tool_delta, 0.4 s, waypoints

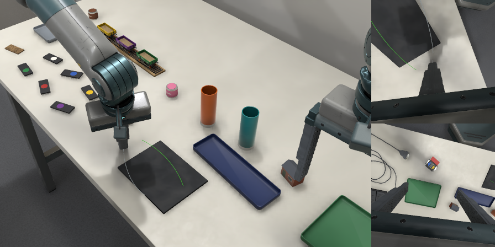R 227 492 355, 0 100 0, -72 0 69, 128. L -156 713 676, -8 96 26, -95 0 -31, 0. Camera 737, 0 69 72, 100 1 0

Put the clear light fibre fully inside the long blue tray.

R500500500500500500500 L502501509500500501513
